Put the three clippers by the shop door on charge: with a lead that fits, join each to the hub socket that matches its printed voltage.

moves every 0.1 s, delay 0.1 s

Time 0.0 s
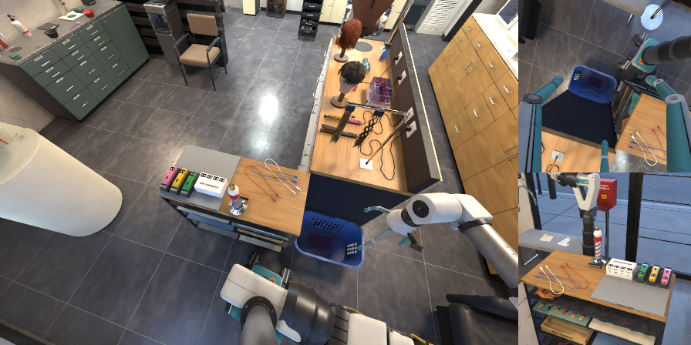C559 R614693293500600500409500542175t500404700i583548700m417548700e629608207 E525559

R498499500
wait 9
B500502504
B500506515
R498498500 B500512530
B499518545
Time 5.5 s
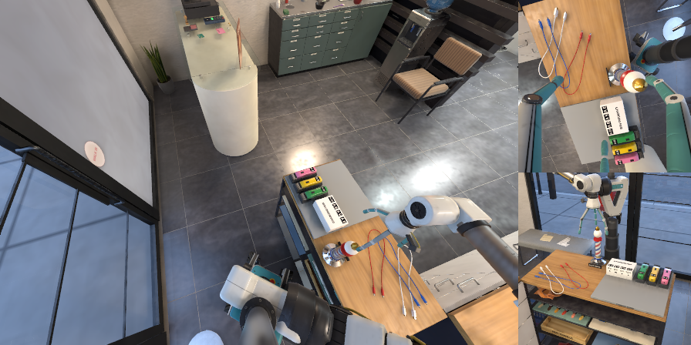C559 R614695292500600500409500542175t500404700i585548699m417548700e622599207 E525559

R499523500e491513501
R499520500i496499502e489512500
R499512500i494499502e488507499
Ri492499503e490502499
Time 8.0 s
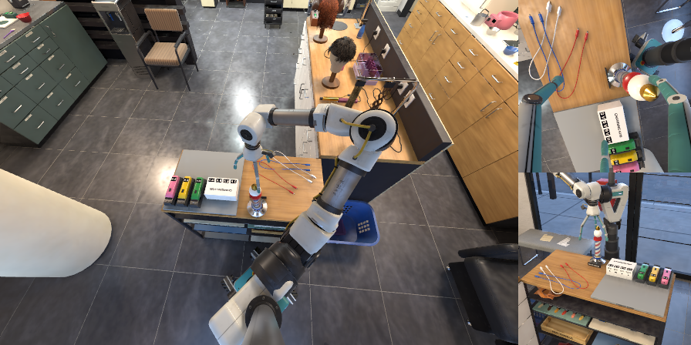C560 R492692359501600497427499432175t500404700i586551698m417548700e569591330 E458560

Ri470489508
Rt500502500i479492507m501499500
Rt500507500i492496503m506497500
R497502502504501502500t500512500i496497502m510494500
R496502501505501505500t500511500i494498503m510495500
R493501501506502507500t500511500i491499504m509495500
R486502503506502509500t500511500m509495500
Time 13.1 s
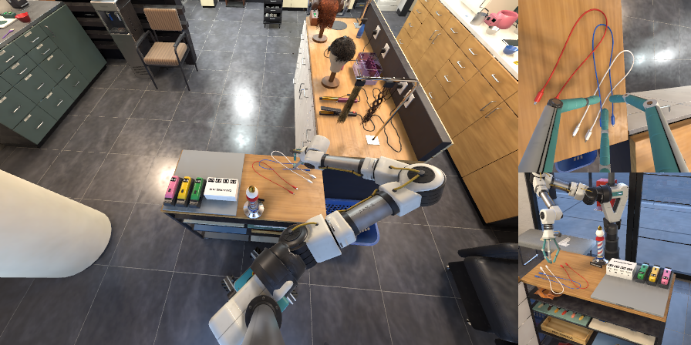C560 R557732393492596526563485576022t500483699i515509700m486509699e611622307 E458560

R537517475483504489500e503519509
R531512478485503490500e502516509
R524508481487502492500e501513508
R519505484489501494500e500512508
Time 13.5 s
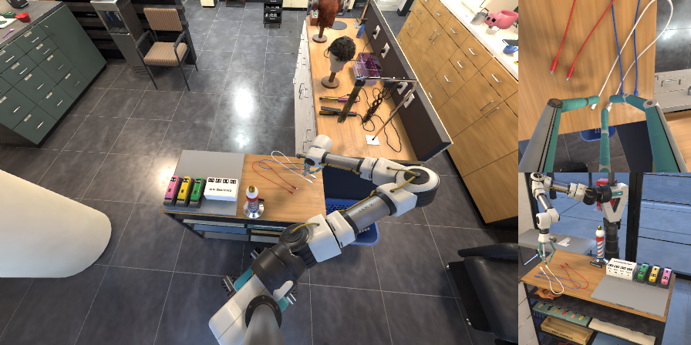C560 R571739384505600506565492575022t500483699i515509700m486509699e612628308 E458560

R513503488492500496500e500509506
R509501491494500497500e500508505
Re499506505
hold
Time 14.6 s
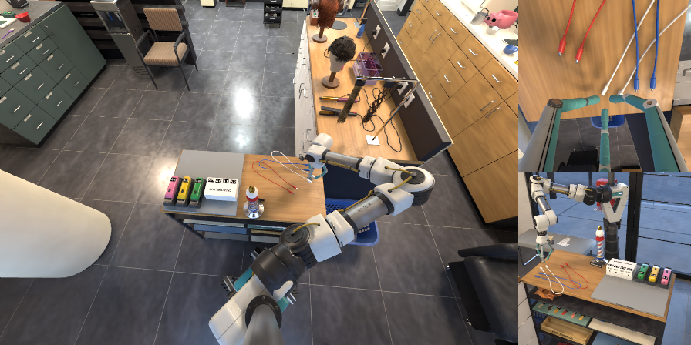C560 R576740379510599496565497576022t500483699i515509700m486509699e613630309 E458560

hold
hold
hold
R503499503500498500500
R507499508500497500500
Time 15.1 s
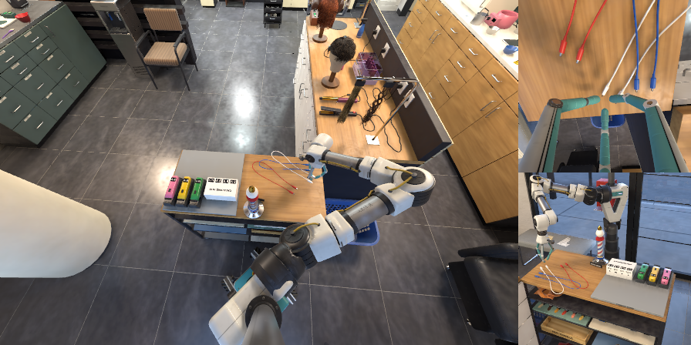C560 R576740379510599496565497576022t500483699i515509700m486509699e613630309 E458560

R511499514500494500500
R513499518500493500500
R513499518500493500500
R511499515500494500500
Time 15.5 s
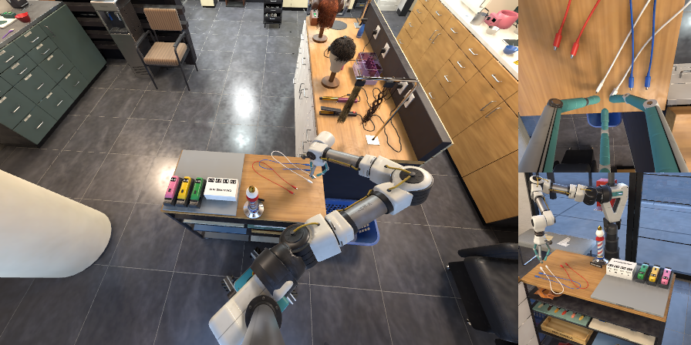C560 R580740384510599496560497580022t500483699i515509700m486509699e612631311 E458560

R507498509
hold
hold
hold
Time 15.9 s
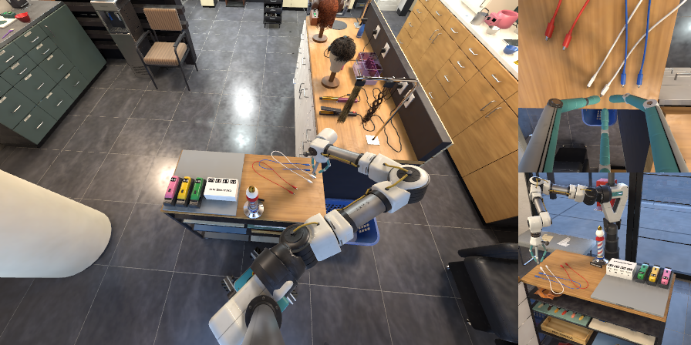C560 R582740387510599496557497582022t500483699i515509700m486509699e612631312 E458560

R498501499499501497500
R497503500498502493500
R493507502495503486500
R491510504492504480500
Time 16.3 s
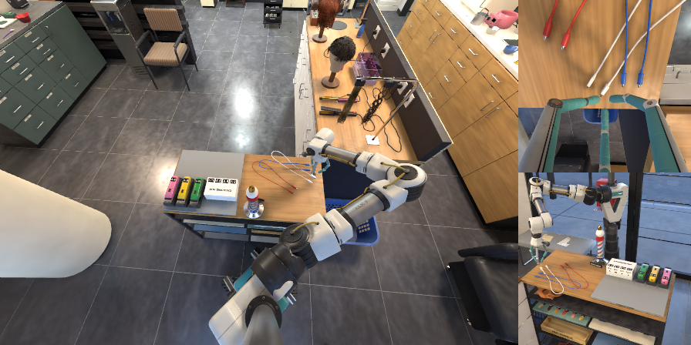C560 R582741388517598494558495581022t500483699i515509700m486509699e610633317 E458560

R488513505490505476500
R488516506489506473500
R489517505490505474500
R491518504492504476500
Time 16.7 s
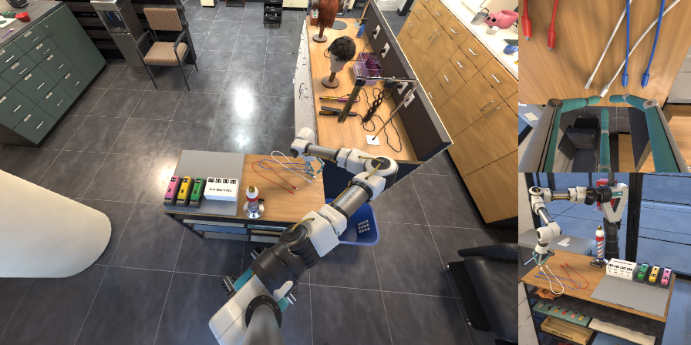C560 R580746389544587479561488579022t500483699i515509700m486509699e600649334 E458560

R493516502495503483500
R496515499497502489500
R498511499
R500508498
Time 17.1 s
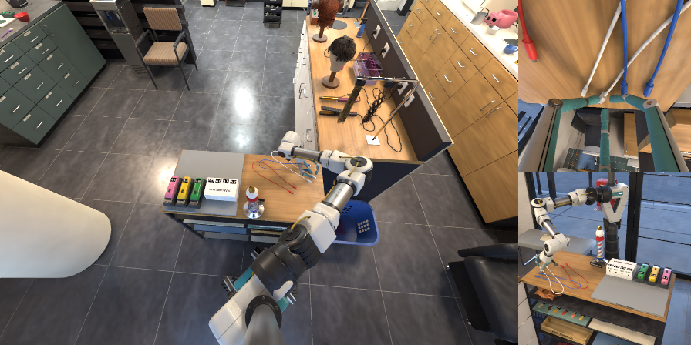C560 R579751389557578474561482578022t500483699i515509700m486509699e593661341 E458560

R500504499500500499500
hold
hold
Ri504501501
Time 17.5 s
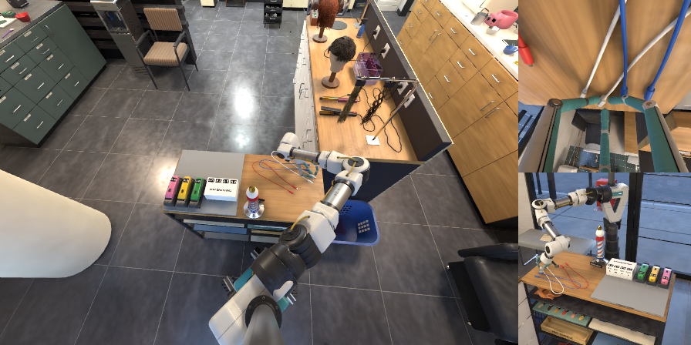C560 R580752389558577474560481578019t500483699i511508699m486509699e593662342 E458560

Ri505501501
R500501498t500502500i501499501m501499500
R500503498t500504500i498497501m503498500
R500505498t500504500
R500504499t500504500i498497500m503498500
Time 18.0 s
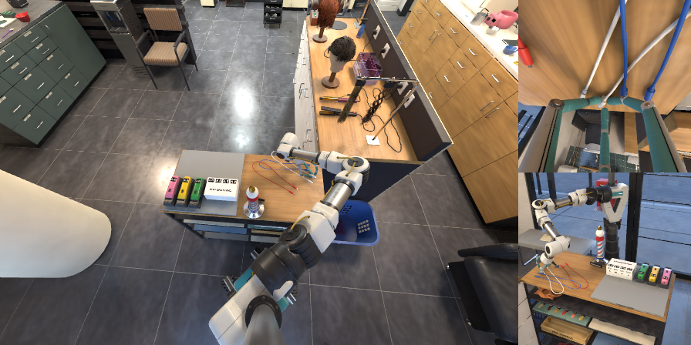C560 R580753389558577474560481578012t500486699i507506699m488507699e593662342 E458560

R500503499t500499500i502499500m503498500
Rt500502499i501498500m501499499
Rt500507498i497495499m506496498
Rt500511496i493492497m510494496
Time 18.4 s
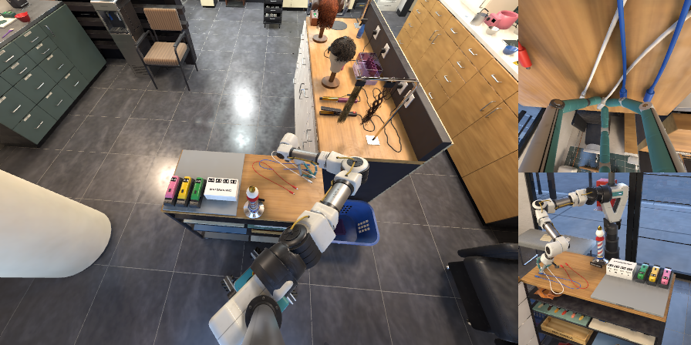C560 R579753390557578474560481577009t500487699i504506698m490506699e593662342 E458560

Rt500511496i493492497m510493496
R501499498i492492496m510494496
R501495498t500510497m509494496
R501487497501500502500i493491496
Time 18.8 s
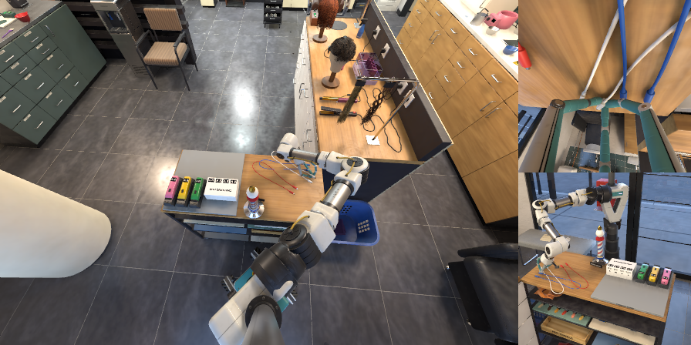C560 R580753389557578474560482578005t500488699i502505698m492505698e593662342 E458560

R501478497503500504500t500508498i495492497m507495497
R501471496507500509500t500507498i497494498m504496498
R502468495509500512500m505496498
R502472495509500512500
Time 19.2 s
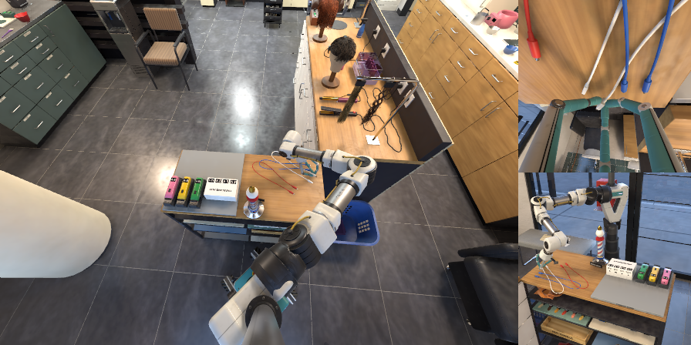C560 R579746389551584479562482577006t500487699i503505698m493505698e598653336 E458560

R501479496507500509500
R500488497
hold
R500497498500500501500
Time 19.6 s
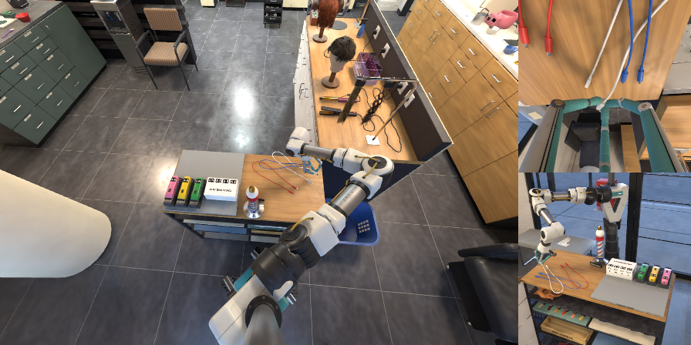C560 R579741389544588484563482576006t500487699i503505698m493505698e602646332 E458560

hold
hold
hold
R499499499
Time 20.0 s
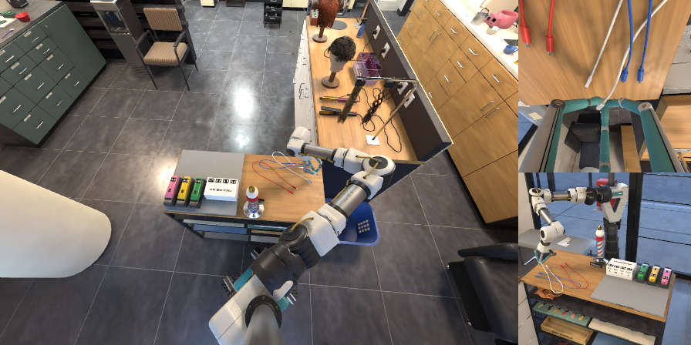C560 R579741389544589484563482576006t500487699i503505698m493505698e602645331 E458560

R497499499499500501500t500511496i492492496m509494496
R492498499499501503500t500512496i491492496m510493496
R482496500497502507500
R471495501495503512500i491491495
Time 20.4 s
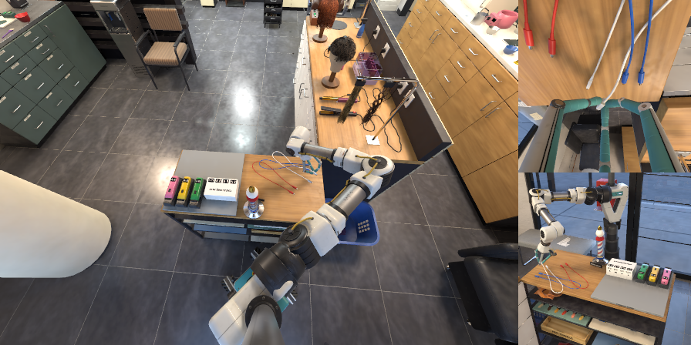C560 R576741389540590482564486575005t500488699i502505698m493505698e602646332 E458560

R459494502492504517500
R449494502489505522500
R443493503487506525500
R439494503487507526500
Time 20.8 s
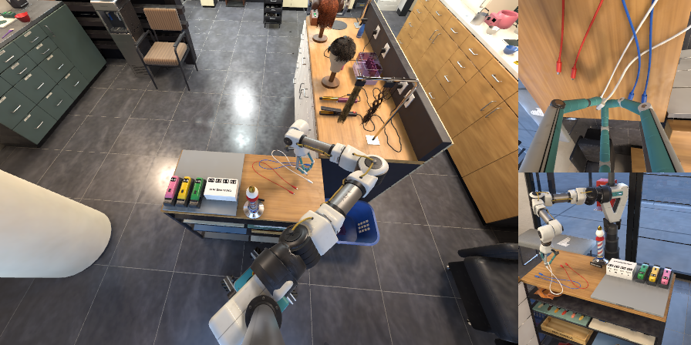C560 R559739389517594470569510572005t500488699i502505698m493505698e598651336 E458560

R438494503487507526500
R439495503486507526500
R440495503486507526500
R440497503486507526500
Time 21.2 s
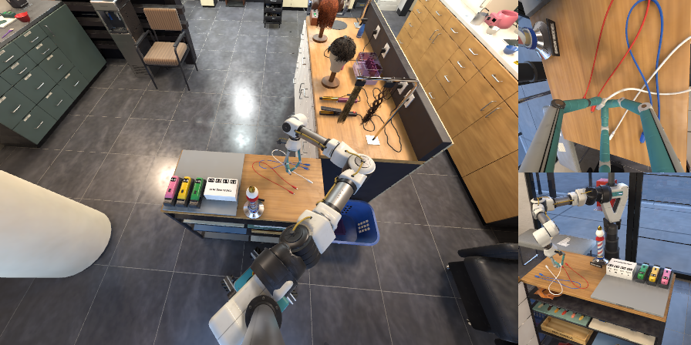C560 R536738389486588454566543561005t500488699i502505697m493505698e591659343 E458560

R440498502486506526500t500513496i490490495m512492495
R440499502485506525500t500512496i492491496m510493496e468525521
R439499502485506525500t500513496i490490495m512493495e466526520
R439500502485507525500t500515495i488489494m514491494
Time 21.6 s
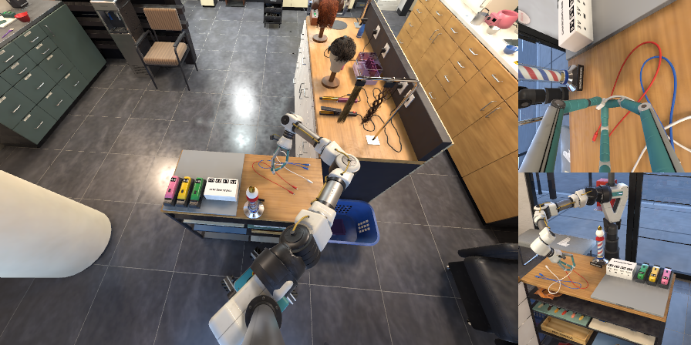C560 R513736390457569442553571546005t500488699i502505698m493505698e582667349 E458560

R439501501485506525500t500517494i485487492m517490492
R439502501485506525500
R438503501485506525500
R437504500484506525500
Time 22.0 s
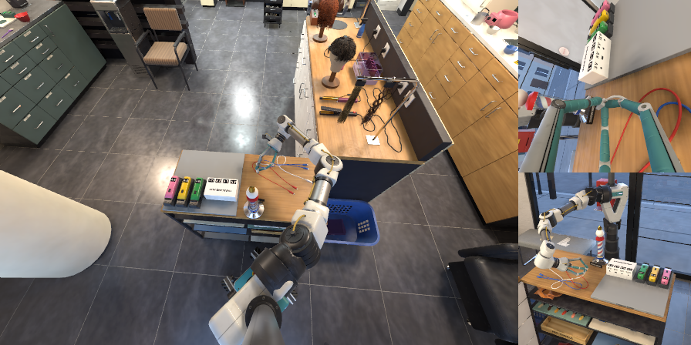C560 R490735390436542435531591528004t500488699i501505697m493505698e569678354 E458560

R438506498485506524500
R440509497486506522500t500514495i488489494m513492494
R444513494489507518500t500511496i491491496m510493496
R450518490492508513500e463536493
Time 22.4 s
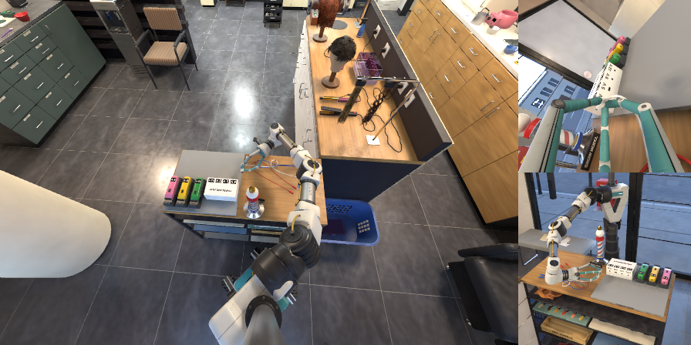C560 R468737390424511436506599510005t500488699i502505698m493505698e551692356 E458560

R459521488495509508500e482534487
R469521487497510504500t500512496e498531484
R479517488499509502500e506524485
R487511490500507501500e508517488
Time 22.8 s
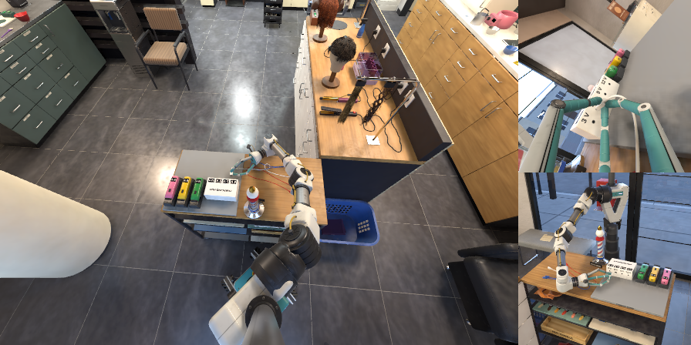C560 R455744387417503444500600505005t500488699i502505698m493505698e549703351 E458560

R493505492e505511492
hold
R499500497t500513496i490490495m512493495
Rt500515495i488489494m514492494
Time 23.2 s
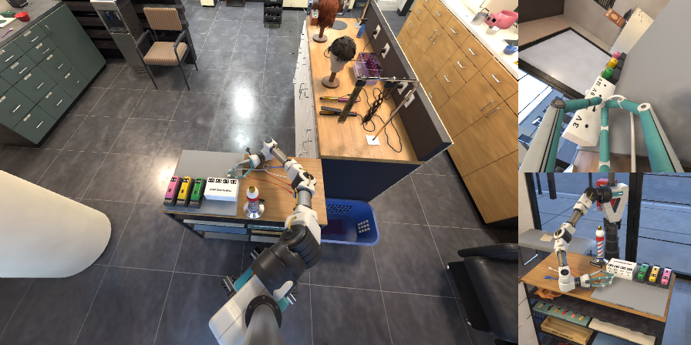C560 R454745386416503446500600505005t500488699i501505698m492504698e551705349 E458560

R499499498500501500500t500517494i486488492m516491492
Ri485487492m518490492
hold
hold
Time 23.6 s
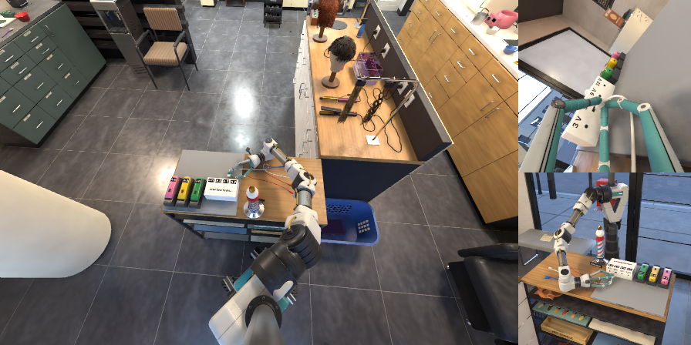C560 R453745387415503447500600506004t500488699i501505698m492503698e552705349 E458560

R499499495501500501500
R499499492502500501500
R498499489502500500500
R497499487503501500500
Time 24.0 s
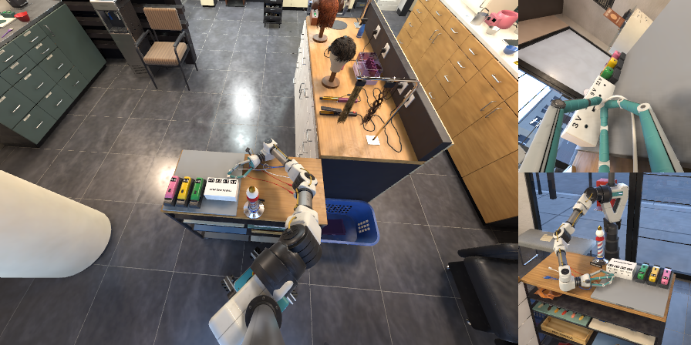C560 R453745385415504447500600507004t500488699i501505698m492503698e554705348 E458560

R497499486e508507494
R498499488e505509493
R499500489500500501500e501509494
R499500491
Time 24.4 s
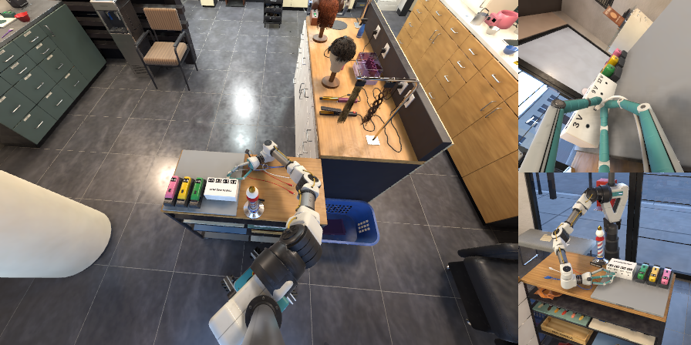C560 R452745382415505448501600509004t500488699i501505698m493503698e557707346 E458560

R499500492
hold
R499500493
hold
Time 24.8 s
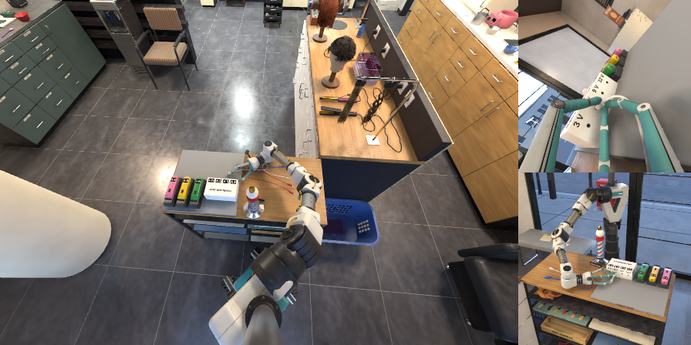C560 R452745381415505448501600509004t500488699i501505698m493503698e558707345 E458560

hold
R499500493
R499500492
R498500491
R498500491
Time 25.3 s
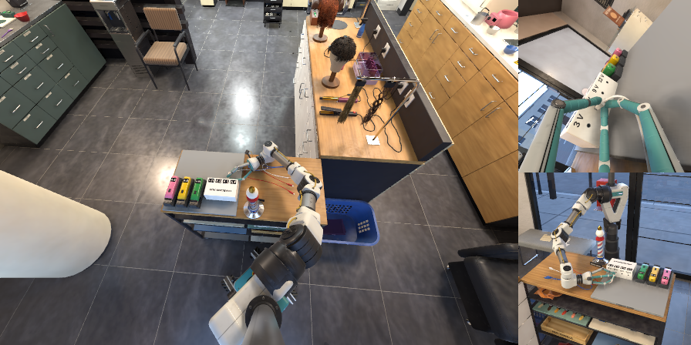C560 R452745381415505448500600509004t500488699i501505698m493503698e559707345 E458560

R498500491
hold
hold
R497500491t500522492i480485489m521488490
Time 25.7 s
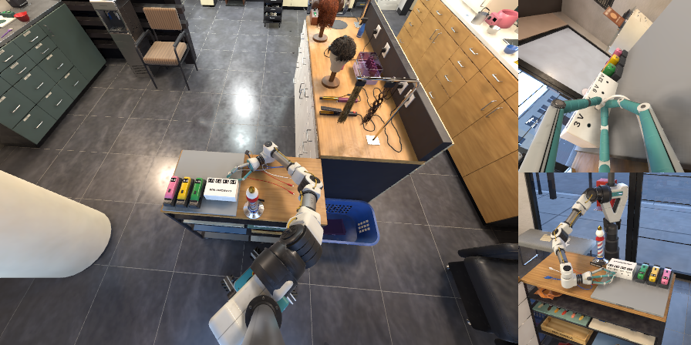C560 R452745380415505448500600509004t500488699i501505698m493504698e559707344 E458560

R497500490500498501500t500523491i479484488m523487489
R496500489500497501500m523487488
R496500487500496500500
R495501486500496500500
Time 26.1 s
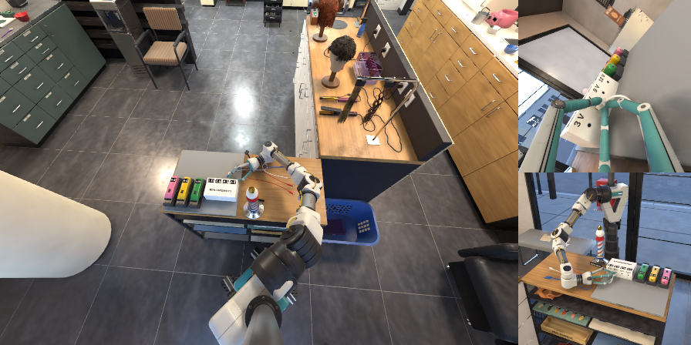C560 R452745380416505447500600509003t500489699i501505698m494504698e558707344 E458560

R495501484500495500500
R495501485500495501500
R495501484
R495501486500497501500
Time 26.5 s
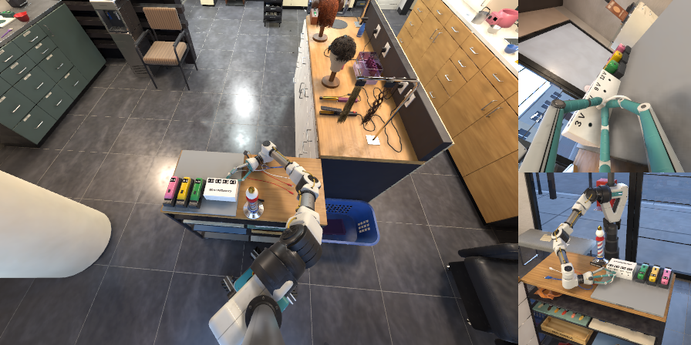C561 R451745378418505443500600509003t500489698i502505698m494504698e556707345 E458560

hold
hold
R496501489
R496501491
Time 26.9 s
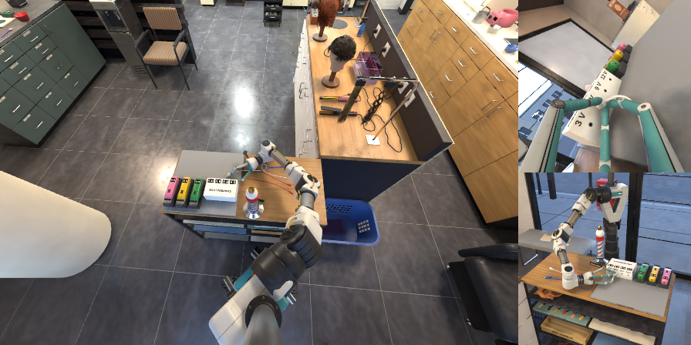C561 R451745377418505443500600509003t500489698i502505698m495504697e555707345 E458560

R497501493
R498501496
R499501499
R499501501
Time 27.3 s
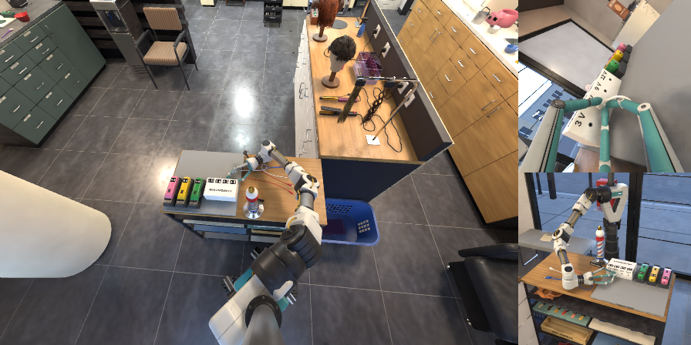C560 R451745379418505443500600508003t500489698i501505698m494504698e554707346 E458560

R500501503
R500501503
R500500503
hold
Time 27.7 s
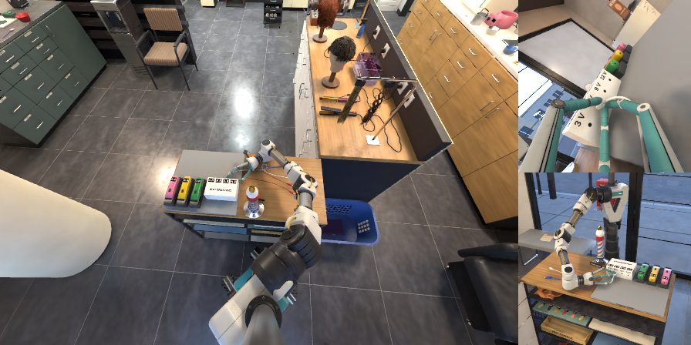C560 R452745381419505442500600508004t500489699i500505698m493504698e553708348 E458560

hold
R502500503
R503500503t500516494i488488492m516491492
R506499504t500504498i503497498m503499498
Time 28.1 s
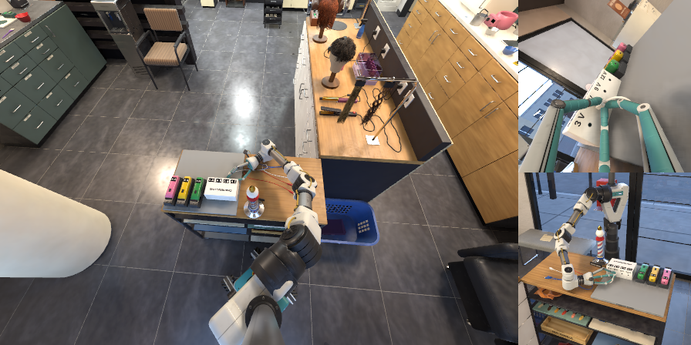C560 R452745381419505442500600509004t500488699i500505698m493504698e553708348 E458560

R510498505t500496500i513503501m494504501
R517492508t500495501i515504502m492505502
R522485509t500495501i515504503m492505502
R527476510501499499500t500498501i513504503m496503501
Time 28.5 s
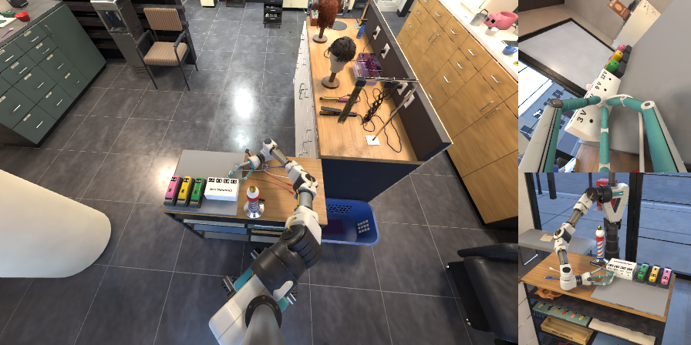C560 R457744383419504442499600509020t500483699i512508699m485508700e555706348 E458560

R532471510503499497500i509502502m500501500
R540471510506498493500i501500500m501499500
R548474509508498489500i496499499
R557479509512497483500i495499499
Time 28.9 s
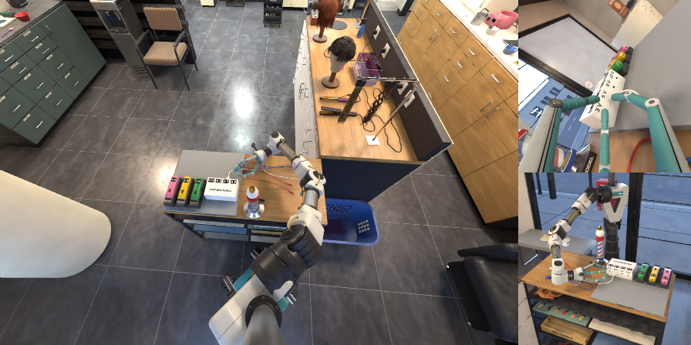C560 R470735386420513441506599514024t500483700i518509700m485509700e565698349 E458560

R564485508515496479500
R568490506517495476500
R569493502517494475500
R569494498517494474500
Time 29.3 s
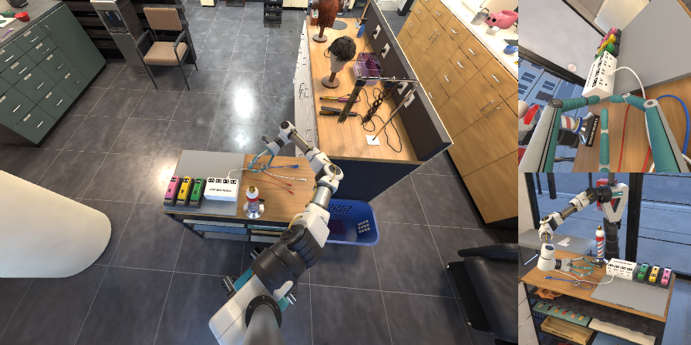C560 R493734389431545443530589533022t500483700i515509700m485508700e579682347 E458560

R568495494517494474500
R567496491517493474500
R567497487517493474500
R566499486516493473500
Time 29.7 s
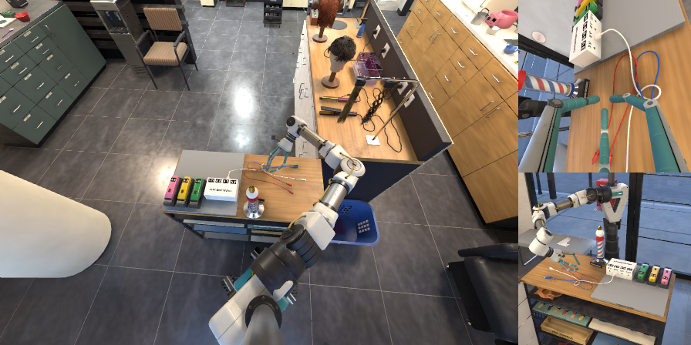C560 R518735388454574451552568552022t500483700i515509700m485508700e592662342 E458560

R566499485516492473500
R566501485515492473500e516447479
R566502485515492473500
R566503485514492473500
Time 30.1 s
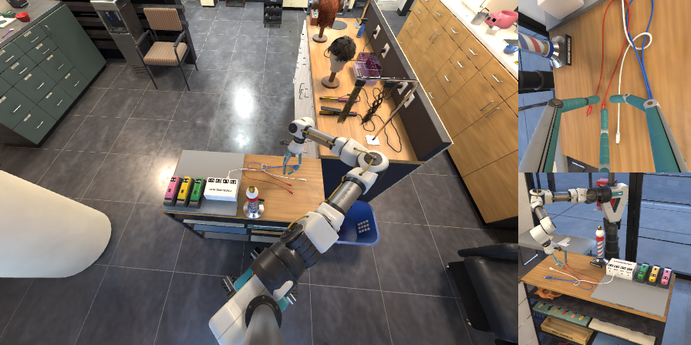C560 R543737384485592464564537567022t500483700i515509700m485508700e599641334 E458560

R565504485514492473500
R559504486512493475500
R551503488510494479500
R538502491507495484500
